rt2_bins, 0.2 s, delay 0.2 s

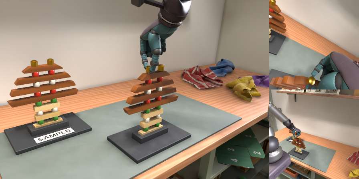R 468 107 247, 0 1 -100, 96 -26 -1, 11, tips 16 29 124, 15 66 125, 7 45 71, -10 41 63, -22 41 57. Base. Camera 29 537 394, 71 -62 -33, -64 -77 4

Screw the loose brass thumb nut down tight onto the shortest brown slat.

0 127 128 128 128 128 128 255 128 131 128 129 124 128 128 128 128 128 128 128 128 128 128 128 128 128
